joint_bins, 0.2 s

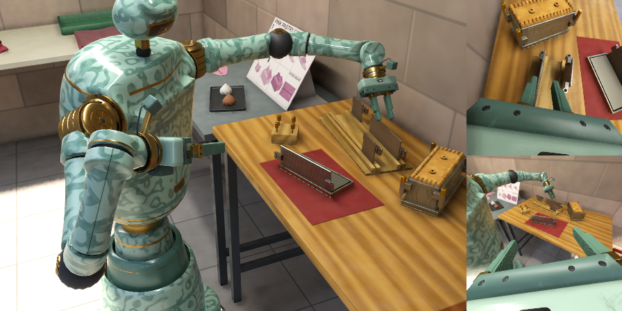R joints 41 46 26 121 -101 122 -73, 376 -278 333, 23 91 -35, 96 -16 22, 110. L joints 101 54 -98 49 -69 79 -93, 653 423 125, 38 -54 -75, -82 -58 -1, 29. Torso joints 276. Base. Camera 797 -1020 799, -36 79 -50, 92 40 -4

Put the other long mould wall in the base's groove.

128 128 128 128 128 128 128 255 126 124 129 118 129 133 119 68 128 128 128 128
